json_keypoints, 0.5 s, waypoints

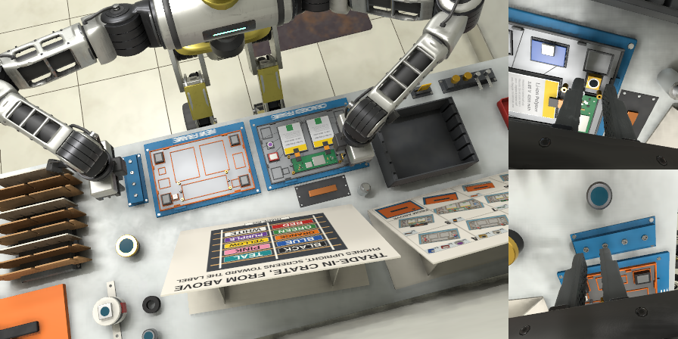R 347 -329 79, 1 -1 -100, -100 0 -1, 16. L 395 211 32, 0 0 -100, 100 -1 0, 22. Base. Camera 668 -67 989, -29 5 -96, 25 97 -2
{"right": {"points": [346.0, -327.9, 199.5, 365.0, -328.9, 79.6, 328.7, -328.7, 79.3]}, "left": {"points": [395.3, 211.0, 152.4, 416.4, 211.2, 32.4, 374.3, 211.5, 32.3]}, "base": [0.0, 0.0, 0.000]}

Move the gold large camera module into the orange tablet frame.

{"right": {"points": [339.4, -346.1, 199.8, 357.8, -346.0, 79.8, 321.5, -345.9, 79.8]}, "left": {"points": [396.0, 212.0, 149.1, 417.1, 212.1, 29.1, 375.1, 212.4, 29.1]}, "base": [-0.1, 0.0, 0.000]}
